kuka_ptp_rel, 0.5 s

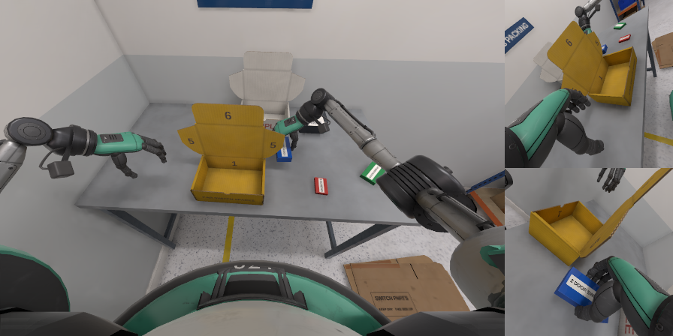R joints 54 22 -45 57 81 -81 -75, 549 -116 933, 0 0 -100, -4 100 0, 51, tips 15 7 124, 21 73 125, 4 73 125, -12 72 122, -27 69 109. L joints -11 55 17 119 84 -73 -37, 389 306 1025, 7 -5 -100, -62 78 -8, 73, tips 15 -3 124, 21 -90 125, 4 -91 125, -13 -91 122, -27 -89 109. Torso joints 367. Base. Head 0 52. Camera 86 0 1416, 60 0 -80, 0 -100 0

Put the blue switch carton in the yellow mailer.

R: PTP_REL {A1 -4.86, A2 9.72, A3 3.89, A4 14.99, A5 0.95, A6 -0.30, A7 10.23}
R: GRIP(35.9)
L: PTP_REL {A1 -0.20, A2 -0.04, A3 0.18, A4 0.32, A5 -0.10, A6 -0.01, A7 0.17}
